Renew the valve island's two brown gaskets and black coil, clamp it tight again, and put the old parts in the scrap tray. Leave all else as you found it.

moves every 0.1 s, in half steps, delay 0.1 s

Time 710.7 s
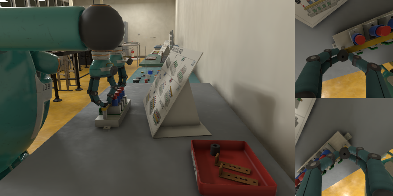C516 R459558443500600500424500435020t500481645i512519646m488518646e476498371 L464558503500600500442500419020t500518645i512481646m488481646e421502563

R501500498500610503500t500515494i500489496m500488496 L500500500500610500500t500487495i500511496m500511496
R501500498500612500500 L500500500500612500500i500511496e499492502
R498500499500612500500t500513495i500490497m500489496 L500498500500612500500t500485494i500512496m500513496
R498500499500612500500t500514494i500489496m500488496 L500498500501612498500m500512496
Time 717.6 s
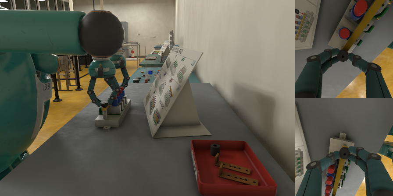C516 R459559443500600500400500493019t500482645i512519646m488518646e476501370 L463558503500600500405500467019t500518645i512482646m488481646e421501563

R500500500500612500500 L502498501498612499500
R498500499502612501500 L502498501498612499500e499492502
R498500499502612501500 L503498500501612498500
R500500500500612503500 L501498498501612498500
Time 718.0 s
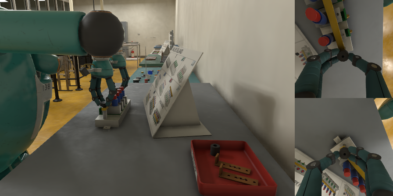C516 R459559443500600500428500569019t500482645i512519646m488518646e476501370 L464558503500600500412500548019t500518645i512482646m488481646e420500564

R500500500499612502500 L501498498501612498500
R500500500500610500500 L503500500500612500500
R500500500500610500500 L501498498500612500500
R500500500502612501500e498498499 L501498498500610500500e501492498
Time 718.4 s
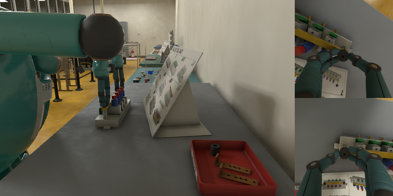C516 R459559443500600500502500600019t500482645i512519646m488518646e476503370 L464558504500600500477500597019t500518645i512482646m488481646e420500564

R500500500500612500500 L501500498501610498500
R499500502500612500500 L502498497501612498500
R499500502500612500500 L502498497500612500500
R500500500502610501500 L501500498500612500500
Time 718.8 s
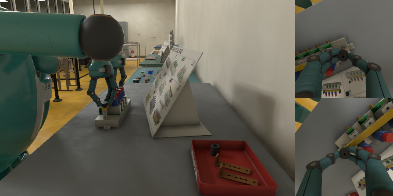C516 R459559443500600500576500565019t500482645i512518646m488518646e476503371 L464558504500600500557500582019t500518645i512482646m488481646e420499564

R500500500502610501500 L500498497501612498500
R502500501500612500500 L500498497501612498500
R502500501499612502500 L500500497500610500500e502492497
R502500501499612502500 L500500497500610500500
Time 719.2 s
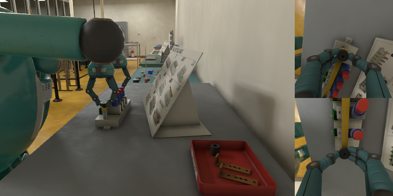C516 R459559443500600500599500488019t500481645i512518646m488517646e476505371 L465559503500600500599500513019t500518645i512482646m488481646e421500563

R502500501500604500500 L500498497501604498500
R500500500500564500500 L498498499501566498500
R500500500500524500500 Lt500487495i500510497m500510496
L500500500500504500500t500489496i500508498m500508497
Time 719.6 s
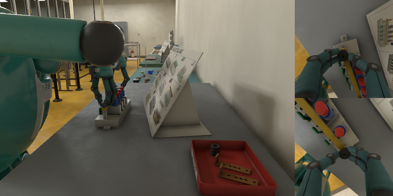C516 R459559443500600500575500434019t500481645i512518646m488518646e475506371 L464558503500600500589500455019t500518645i512482646m488481646e421499563

hold
hold
R500498500500498500500t500512496i500491497m500491497 L500498500500496500500t500492497i500506498m500507498
R500498500500494500500t500504499i500497499m500497499 L500496500500494500500t500497499i500502499m500502499
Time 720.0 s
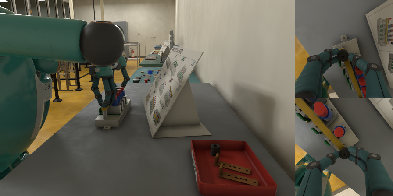C516 R459559444500600500575500433019t500482645i512518646m488518646e475506371 L465559503500600500589500454020t500518645i512482647m488481646e421499563

R500498500500482500500t500499500i500501500m500501500 L500496500500484500500t500501500i500499500m500499500
R500496500500468500500t500498500i500502500m500502500 L500496500500468500500t500502500i500498500m500498500
R498494499500434500500t500497500i500503500m500503500 L500494500500432500500t500503500i500497500m500498500
R498492499500400500500i500502500e501486496 L499494502499400502500m500498500
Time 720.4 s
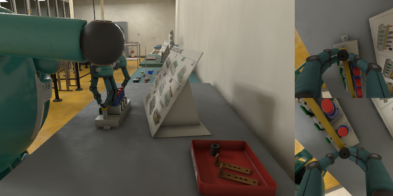C516 R459558443500600500586500449024t500479646i512520647m488520647e475505371 L465558503500600500596500473024t500520645i512479647m488479647e421499563

R500492497501384498500i500501500e501484496 L499494502499386502500m500499500
R501494498501382498500m500501500 L500494503500382500500
R501498498500382500500 L499496502500382500500e500492500
R501498498500382500500 L499498502499382502500t500501500
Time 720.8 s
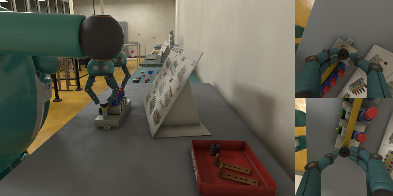C516 R459557443500600500598500521027t500477646i512522647m488521647e476503371 L464557503500600500589500545027t500522645i512478647m488478647e421499563

R501498498498382499500 L500498500499382502500
R501500498498382499500t500499500i500501500 L499500502499380502500
R502500501500382500500 L499500502500382500500
R503500500500382500500 L497500500500382500500e500496500
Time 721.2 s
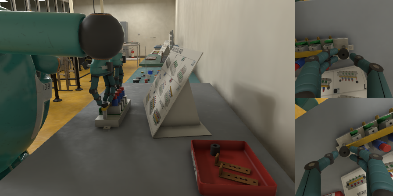C516 R459557443500600500546500589027t500477646i512522647m488522647e476502370 L464556503500600500521500598028t500523646i512478647m488478647e420498564

R501500498501382498500 L498500499499382502500
R500500500501382498500 L498500499499382502500
R502500501498382499500 L498500499500382500500
R502500501498382499500e500490503 L498500499500382500500
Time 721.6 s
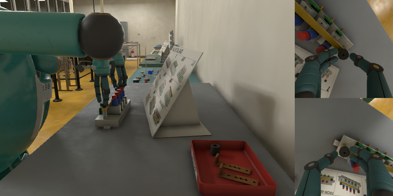C516 R459557443500600501450499587029t500477646i512523647m488522647e476502370 L464556503500600500430500571028t500523646i512478647m488478647e420498564

R502500501500382500500 L500500497499382502500
R502498501501382498500 L500500497499382502500e501496498
R502500501501382498500 L500500497500382500500
R500500503500380497500 L501498498500382500500
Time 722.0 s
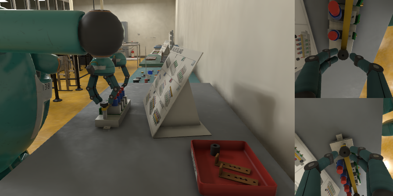C516 R460557443500600500401500516029t500477646i512523647m488522647e476501370 L464556503500600500400500490028t500523646i512478647m488478647e421498563

R499500502498382499500 L501500498500382500500
R499500502498382499500 L500502500500382500500
R499502502500382500500 L500502500500382500500e500496500
R499506502500382500500 L503504500497382500500
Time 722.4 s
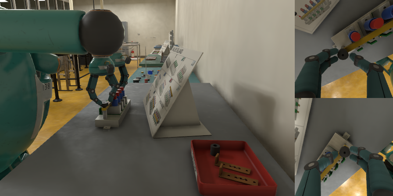C516 R459557443500600500425500434029t500477646i512523647m488522647e476501371 L464557503500600500444500417028t500523646i512478647m488478647e421499563

R499508502501382498500 L503508500497380500500
R499510502501390498500e500498500 L502512501500390500500
R498508499500430500500 L501506498500432500500
L500502500500474500500
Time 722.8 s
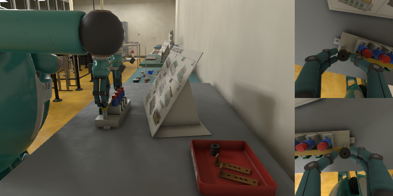C516 R459559444500600500497500400029t500477646i512523647m488522647e476501371 L464558503500600500522500402028t500523646i512478647m488478647e421500563

R500500500500496500500 L500500500
hold
Rt500504500i500496500m500496500 Lt500496500i500504500m500504500
R500500500500504500500t500505500i500495500m500495500 L500500500500504500500t500495500i500505500m500505500
R500500500500514500500t500505500i500495500m500495500 L500500500500514500500t500495500i500505500m500505500
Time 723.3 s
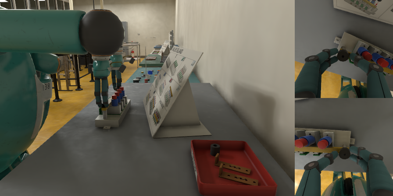C516 R459559444500600500502500400028t500477646i512522647m488521647e476501371 L464558503500600500527500404027t500522646i512478647m488478647e421500563

R500500500500552500500t500501500i500499500m500499500 L500500500500552500500t500499500i500501500m500501500
R501500498500590500500t500506497i500496498m500495498 L498500499500590500500t500494498i500505498m500505498
R501500498500606500500t500513495i500491497m500490496 L498500499500606500500t500488495i500509496m500510496e500494500
R501500498500612500500t500517493i500488495m500487495 L497500500501610498500t500483493i500513495m500513495
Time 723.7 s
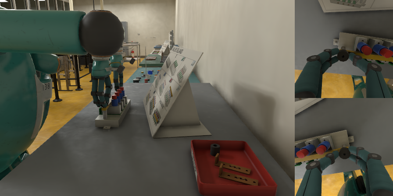C516 R459559444500600500466500406023t500479646i512520647m488519647e476501371 L464558503500600500491500400023t500520646i512481647m488480647e421500563

R501500498500612500500t500516494 L499500502501612498500
R501500498502610501500i500488496 L499500502500612500500m500513496
R501500498502612501500 L499498502500612500500
R501500498500612503500 L500498500501612498500
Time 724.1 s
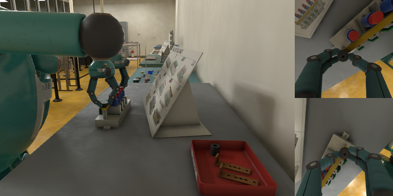C516 R459559443500600500408500462020t500481645i512519646m488518646e475502371 L464559503500600500420500440020t500518645i512482646m488481646e421500563

R500500497499612502500e500498500 L500498500501612498500e500492500
R500500497499612502500 L502498501500612500500
R498500499500610500500 L502500501500610500500
R498500499502612501500 L502500501501612498500
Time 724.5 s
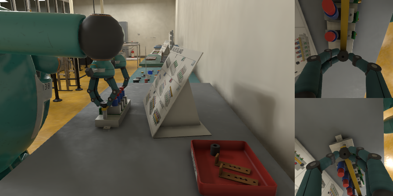C516 R459559443500600500410500543020t500481645i512519646m488518646e475503370 L464559503500600500402500519020t500518645i512482646m488481647e420499563

R498500499502612501500 L502498501501612498500
R498500499499612502500 L503498500500612500500
R498500499499612502500 L503500500500612500500e503494500
R497500500502612501500 L503498500500612500500t500486495i500510497m500512496
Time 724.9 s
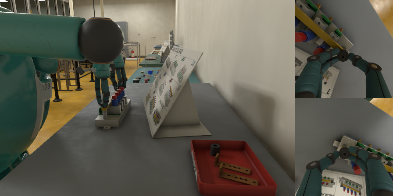C516 R459559443500600500462500592020t500481645i512519646m488518646e475504370 L464559503500600500439500580020t500518645i512482646m488481647e420499564

R499498502502612501500 L501498498501612498500t500484494i500511497m500513496
R499500502500610500500e499498502 L501500498501610498500
R499500502500610500500 L501500498500610500500i500511496
R499500502500612500500 L502500497500612500500
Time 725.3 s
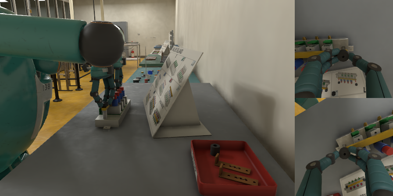C516 R459559443500600500552500585020t500481645i512519646m488518646e475506370 L464559504500600500528500596020t500519645i512482646m488481647e420498564

R499500502502612501500 L502500497500612500500
R500500503502610501500 L501500498501612498500
R502500501500612500500 L500500497501612498500e503494500
R502498501500612500500 L500500497500612500500
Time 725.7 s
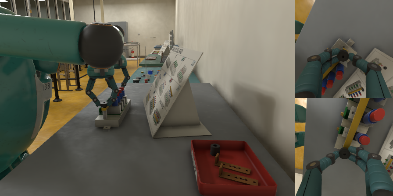C516 R458559443500600500598500519020t500481645i512519646m488518646e475507371 L464559503500600500590500543020t500518645i512482646m488481647e421499563

R502500501500612500500 L500500497500612500500
R502500501502604501500 L500500497501604498500
R502500501502564501500 L500500497501564498500
R500500500500524500500 L501500498500522500500
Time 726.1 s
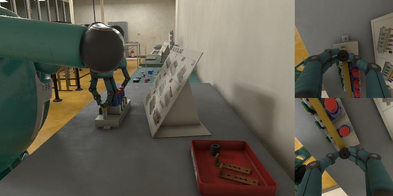C516 R459559443500600500581500441020t500481645i512519646m488518646e475509371 L464559503500600500593500464020t500519645i512482646m488481647e421498563

hold
hold
R500498500500496500500t500512495i500491497m500491497 L500498500500498500500t500488495i500509497m500510496
R500496500500492500500t500504499i500497499m500497499 L500496500500494500500t500496499i500503499m500504499
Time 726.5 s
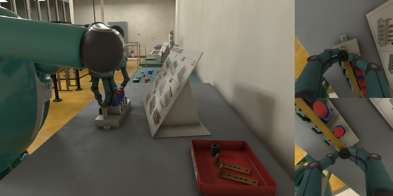C516 R459559443500600500574500433020t500481645i512519646m488518646e475510371 L465559503500600500589500455020t500518645i512482646m488481647e421499563

R500496500500484500500t500499500i500501500m500501500 L500496500500484500500t500501500i500499500m500499500
R500496500500468500500t500498500i500502500m500502500e501488498 L500496500500468500500t500502500i500498500m500498500
R500494500500434500500t500498500i500502500m500502500 L500494500500432500500t500503500i500497500m500497500
R500494497500400500500 L500494500500400500500e499492502
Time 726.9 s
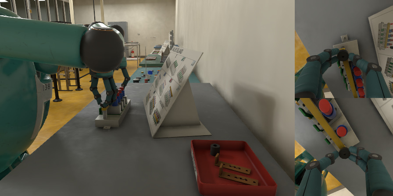C516 R459559443500600500583500444024t500479645i512521647m488519646e475508371 L465558503500600500594500467024t500520646i512480647m488479647e421498563

R500494497500384500500m500501500 L499494502499386502500m500499500
R501494498498382499500 L499494502499382502500
R501496498500382497500t500499500m500501500 L499496502500382500500
R500498497500382500500 L499498502500382500500t500501500
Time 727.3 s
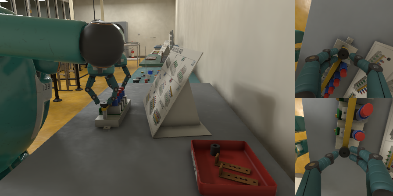C516 R459557443500600500598500521026t500478645i512522647m488521647e475506371 L464557503500600500589500545027t500522646i512478647m488477647e421497563

R500500497500382500500t500499500m500501500 L499500502499382502500e499494502
R501500498500382500500 L499500502499382502500
R502500501501382498500 L499500502500382500500
R502500501501382498500 L497500500500382500500
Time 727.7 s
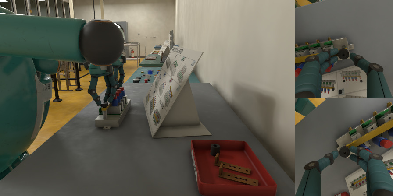C516 R459557443500600500546500589028t500477645i512522647m488522647e475505370 L464557503500600500522500598028t500523646i512478647m488477647e421497564

R503500500498382499500e500488500 L497500500499382502500
R503500500498382499500 L498500499499382502500
R502500501501382498500 L498500499500382500500
R502502501500382500500 L498502499500382500500e500496500
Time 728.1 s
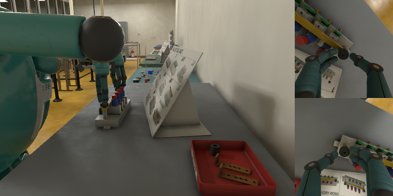C516 R459557443500600500460500592028t500477645i512522647m488522647e475503370 L464556503500600500438500579028t500523646i512478647m488477647e420497564

R502498501498382499500 L500500497499382502500
R502498501500382497500 L501498498499382502500
R499500502501382498500 L501500498500382500500
R499500502500382500500 L501500498500382500500
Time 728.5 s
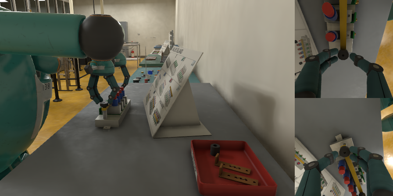C516 R460557443500600500404500527028t500477645i512522647m488522647e475503370 L464557503500600500400500502028t500523646i512478647m488477647e421497563

R499500502498382499500 L500500497500382500500e500496500
R500500503498382499500 L501500498500382500500
R499502502500382500500 L501502498498382499500
R499506502500382500500 L500506500497382500500
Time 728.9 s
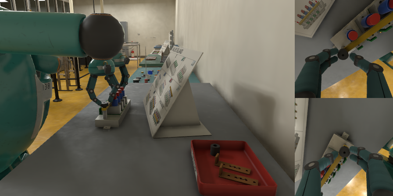C516 R459557443500600500418500442028t500477645i512522647m488522647e476502371 L464557503500600501435500424028t500523646i512478647m488477647e421497563

R497510500501382498500 L502508501499382502500e502500501
R497510500501390498500e501496498 L503510500499388502500
R501508498500430500500 L501508498500430500500
L500500500500476500500
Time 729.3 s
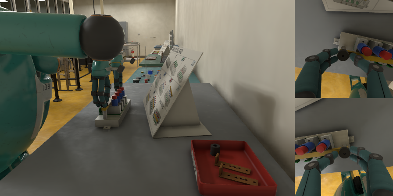C516 R459559443500600500491500400028t500477645i512522647m488522647e476503371 L464559503500600500517500401028t500523646i512478647m488477647e421498563

R500500500
hold
hold
hold
